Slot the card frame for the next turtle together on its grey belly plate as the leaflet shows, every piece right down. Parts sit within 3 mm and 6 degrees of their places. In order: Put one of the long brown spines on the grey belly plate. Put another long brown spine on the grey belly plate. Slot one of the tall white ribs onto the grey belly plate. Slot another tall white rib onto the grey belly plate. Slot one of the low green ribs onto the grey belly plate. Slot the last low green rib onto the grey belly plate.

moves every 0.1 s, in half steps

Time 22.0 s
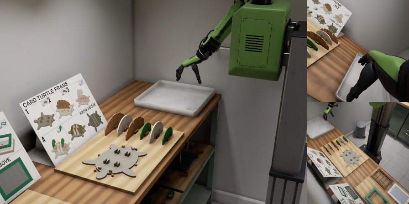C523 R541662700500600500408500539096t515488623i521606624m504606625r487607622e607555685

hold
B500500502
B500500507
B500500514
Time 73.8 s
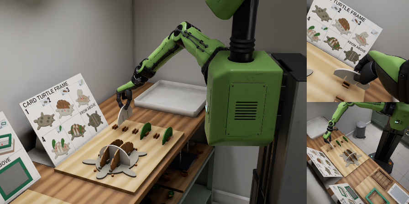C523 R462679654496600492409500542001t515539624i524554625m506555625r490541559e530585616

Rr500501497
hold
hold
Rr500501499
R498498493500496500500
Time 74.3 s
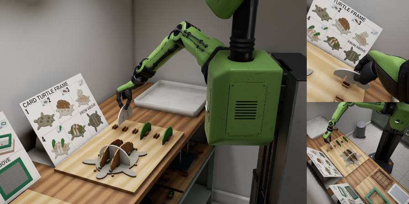C523 R462679654496600492409500542001t515539624i524554625m506555625r490542557e530584616

R495496478497484500500
R492494459497472500500
R492492441497458500500
R493490428497450500500
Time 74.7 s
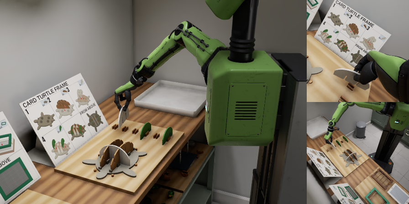C523 R461678646498600490403500523001t515539624i524554625m506555625r490542556e531584616

R492486423497446500500
R492486420497446500500
R495484420497446500500
R499484421499446502500
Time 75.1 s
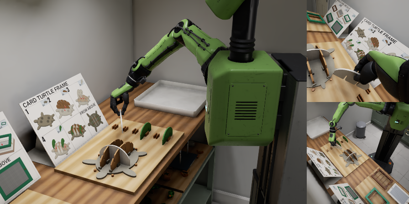C523 R459676630502599489401500484001t515539624i524554625m506555625r490542556e530582615

R499482421497446503500
R501482422497446503500
R502482420499446502500
R502480420499446502500
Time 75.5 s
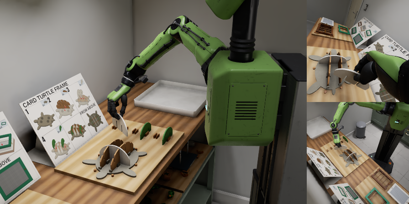C523 R459672613505599489415498447001t515539624i524554625m506555625r490542556e526578614

R505478420499448502500
R506478421497448503500
R508480428499452502500
R508482438499460502500
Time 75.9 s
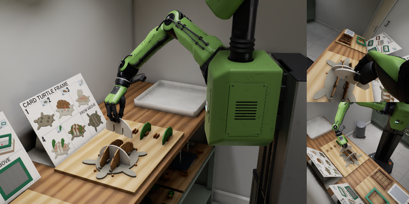C523 R460668597507599491441497420001t515539624i524554625m506555625r490542556e519572610

R506486453499470502500
R504490467499478502500
R503494484
hold
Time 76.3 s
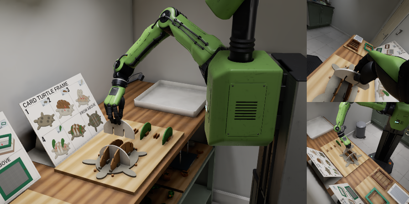C523 R461666590507599492455496411001t515539624i524554625m506555625r490542556e516569608

hold
hold
hold
hold
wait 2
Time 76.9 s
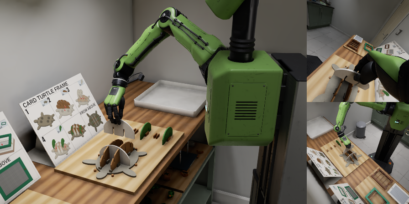C523 R461666590507599492455496411001t515539624i524554625m506555625r490542556e516569608

R499502502
R500512500
R500526500e500524500
R500540500e498538499
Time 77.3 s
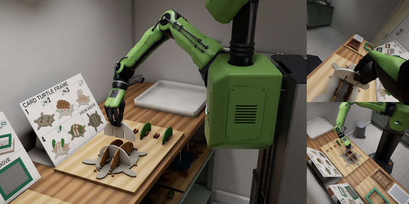C523 R461670590507599492455496411001t515539624i524554625m506555625r490542556e516572608

R498552499e498546499
R498558499e498548499
R497556500e498548499
R497550500e500546500
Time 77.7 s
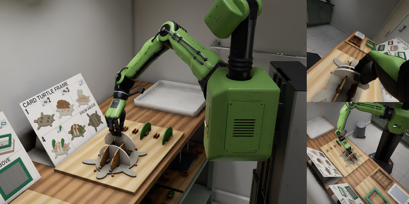C523 R461681590507599493454497411001t515539624i524554625m506555625r490542556e516582608

R497546500e500544500
R497548500e500546500
R497544500t502510497i498493498r500501499e500544500
R498532499e500538500
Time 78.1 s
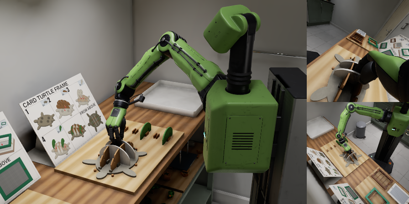C523 R461691590507599492454496411001t515538624i524554626m506555625r490543556e516592608

R496514499
R498502499
R500500500502500501500
hold
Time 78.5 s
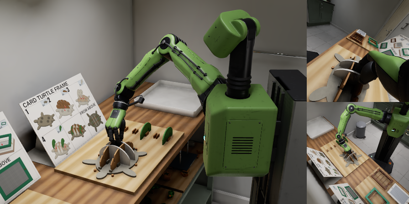C523 R461691590507599492455496411001t515538624i524553626m506555625r490543555e516595608

hold
R502502501t501509497i499495498m500496498
Rt501503499i499498499m500499499
Rt500499500i500501500m500501500
Rt500498500i500502500m500502500
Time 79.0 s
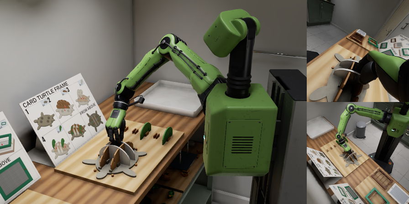C523 R461691590507599492455496411002t515538624i524554626m506555625r490543555e516595608

Rt500497500i500503500m500503500
Rt500496500i500504500m500504500
Rt500494500i500508500m500506500r500498504
Rt500496500r500499505
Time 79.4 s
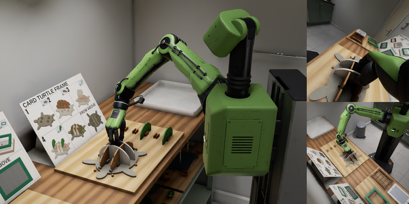C523 R461692590507599492455496411011t515533624i524559626m506560625r490543556e516595608

Ri500504500r500500507
Rr500499506
R500494500r500499505
R500486500r500498504e500486500
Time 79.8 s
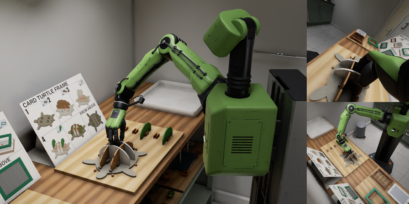C523 R461691591507599492455496411017t515531624i524563626m506563625r490541564e516595608

R501474498r500499502e500476500
R501466498e500466500
R501456498e500458500
R502448501e500454500
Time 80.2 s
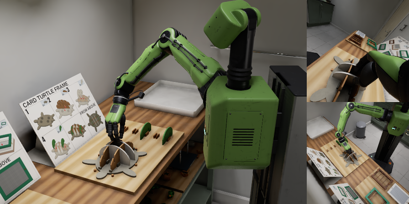C523 R461684590507599492455496411017t515531624i524563626m506563625r490540566e516588608

R502440501e500452500
R501444498e500452500
R503450497e500454500
R504450498e500454500
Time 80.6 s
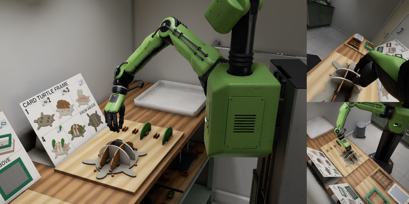C523 R461673590507599491455495411017t515531624i524563626m506563625r490540566e516577608

R503452500e500454500
R503452500e500454500
R503452500e500454500
R503452500e500454500
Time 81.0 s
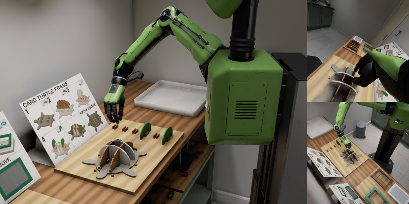C523 R461663591507599491455495411017t515531624i524563626m506563625r490540566e516567608

R503454500e500456500
R504450498e500454500
R504450498e500454500
R503450500e500454500
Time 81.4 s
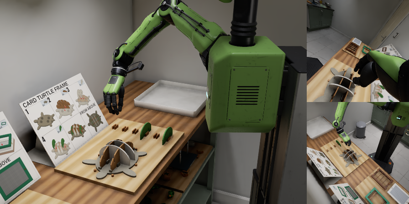C523 R461653590507599491455495411017t515531624i524563626m506563625r490540566e516557608

R503452500e500454500
R503454500e500454500
R503450500e500454500
R503450500e500454500
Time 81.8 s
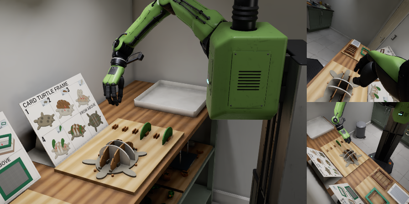C523 R461643591507599491455495411017t515531624i524563626m506563625r490540566e516547608

R501452498e498454499
R503460497e498456499
R504470498e500464500
R503480500e500480500
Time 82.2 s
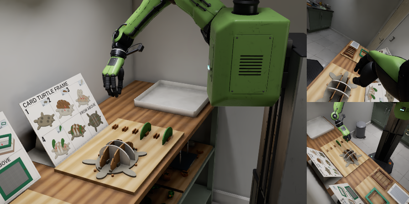C523 R461635590507599492455496411017t515531624i524563626m506563625r490540566e516538608

hold
hold
hold
hold
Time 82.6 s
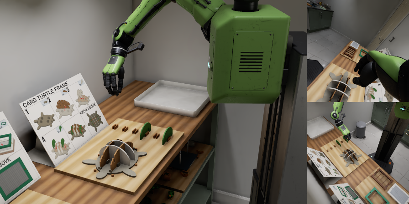C523 R461634591507599492455496411017t515531624i524563626m506563625r490540566e516537608

hold
R509520508498512499500t500497500i500502500m500503500
R520544520498526499500
R534570531498540499500
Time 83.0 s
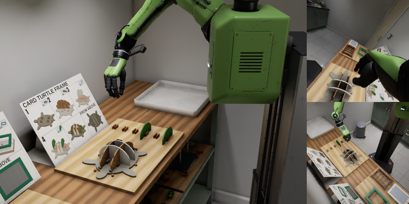C523 R463638592507599491447496415020t515529624i524564626m506565625r490540566e519540610

R546584539500548500500
R553590540500552500500
R557586538502554501500
R557582535502554501500
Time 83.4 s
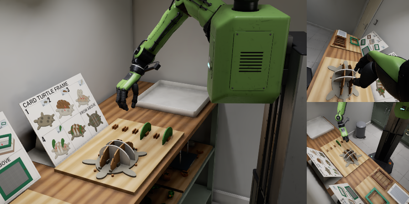C523 R474656601503599489420496440022t515528624i524565626m506566625r490540566e534553617

R557578535504554501500
R560574535504554501500
R561570536506554500500
R561568533506554500500
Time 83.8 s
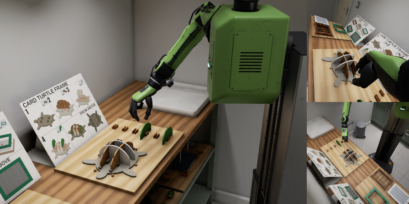C523 R486672608498600491403496476022t515528624i524565626m506566625r490540566e553568618

R559566532507554498500
R559564532507554498500
R559562532507552495500
R558558528507548495500
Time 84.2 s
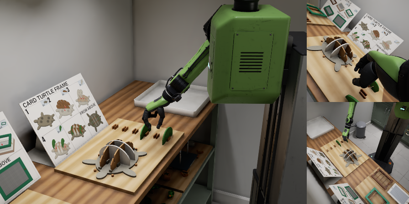C523 R499686616498600496401498515022t515528624i524565626m506566625r490540566e570582613

R550552524507544495500
R538542520504534495500
R525530514503524497500
R513516506501512498500
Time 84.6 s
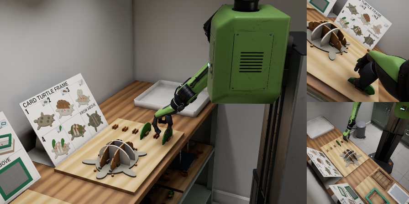C523 R508695620500600499408500540022t515528624i524565626m506566625r490540566e578592607

R503506503501504498500
R500500500
hold
R502500504500500500500t500503500i500498500m500497500
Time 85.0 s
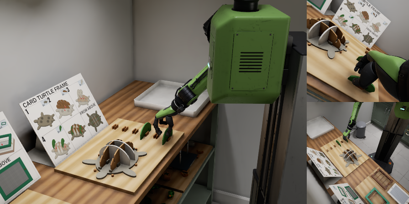C523 R508696620501600500409501542022t515528624i524565626m506566625r490540566e579592606

R511502525t500505499i500497499m500499499
R521506547t500504500i500495500m500497500
R523506551t500504500i500494500m500496500
R517504538
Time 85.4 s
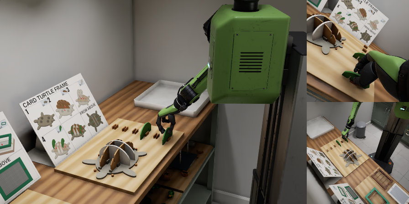C523 R512697628500600500409501542014t515532624i524560626m506562625r490540566e578591607

R509502521t500504500i500494499m500496500
Rt500504500i500494499m500496500
Rt500504500i500495500m500496500
Rt500504500i500496500m500496500
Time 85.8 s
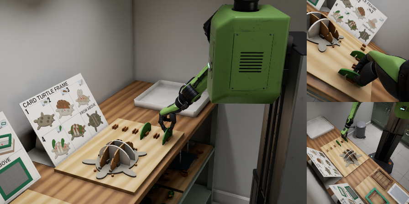C523 R513697630500600500409500542005t515536624i524554625m506557625r490540566e578591607

Rt500499500i499501500m500495500
R500500500
R500498500m500495500
R500490500t500507498i500496499m500500499e500490500
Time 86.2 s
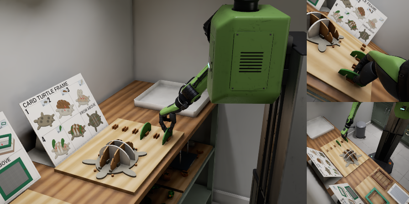C523 R513697631500600500409500542004t515535625i523555625m506553626r490540566e578591607

R500476500t501512497i499494499m500499499r500500498e500478500
R500468500t501515495i499493498m499497497r500500497e501470498
R501474498t501512496e501476498
Ri499493498m499494497r500500497
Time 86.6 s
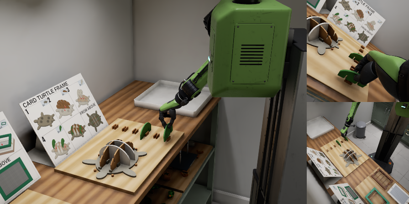C523 R513692631500600500409500542001t515538624i524553626m506555625r490540563e578586607

Rr500500497
Rt502510497i498493497
Rr500500497
hold
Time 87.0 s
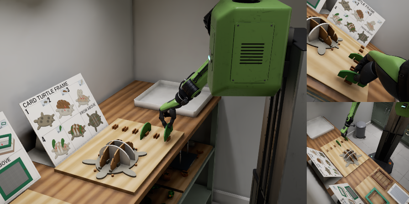C523 R513692631500600500409500542001t515538624i524553625m506554625r490540560e578586607

R494494495499496502500
R479480485497488503500t502511497i499494498m500495498r500501498
R459464471497478503500
R438448455495466503500
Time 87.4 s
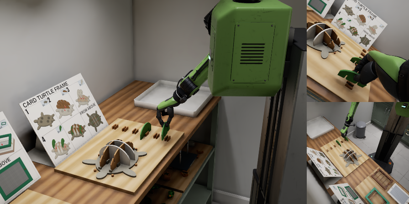C523 R508688628499600498406500534001t515538624i524553626m506554625r490541558e575583609

R426436445493458505500i498493497m500495497r500501499
R421432441492454506500
R426432439490454505500
R426430439490454505500r500501499
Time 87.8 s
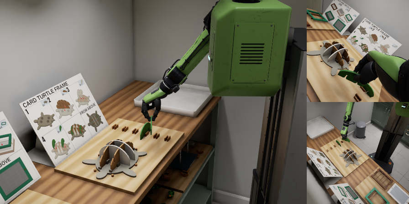C523 R492674615497600492400497502001t515538624i523553625m506554625r490542557e563570616

R427428438492454504500
R428426439492456504500
R431424439493456502500
R432420437495456503500
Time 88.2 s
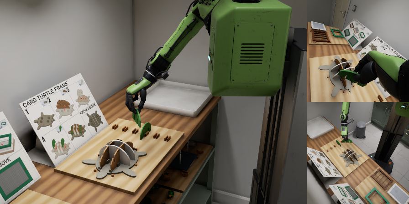C523 R477659602498599486405494470001t515538624i523553625m506554625r490543556e546557618

R437418438495458503500
R440414441496458502500
R444410442499458502500
R448408440500460503500
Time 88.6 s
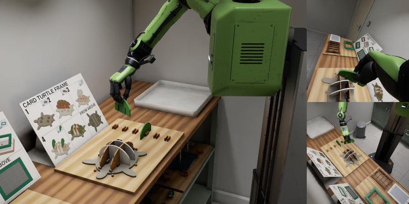C523 R464641590502599484419492442001t515538624i523553625m506554625r490543556e530542615

R454406440500462503500
R458402441502464504500
R464402446503464503500
R473406451505468504500
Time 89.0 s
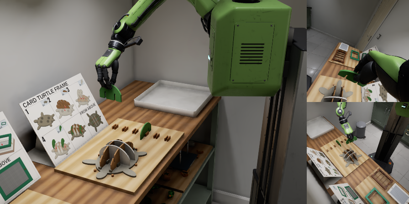C523 R455621577504599487438492422001t515538624i523553625m506554625r490543556e519527608

R481418458505474504500
R489436467505480504500
R495456478503486503500
R498478490
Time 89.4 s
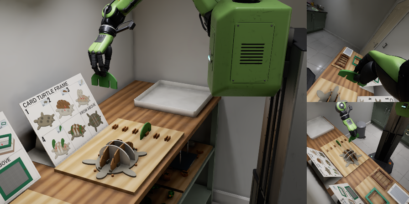C523 R452607570504599491451494413001t515538624i523553625m506554625r490543556e516516602

hold
hold
hold
R501518498506498500500
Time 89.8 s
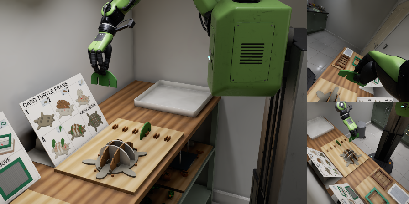C523 R452606570503599490451493413001t515538624i523553625m506554625r490543556e516516601

R501534496511498499500
R501528496511498499500
hold
R500502500
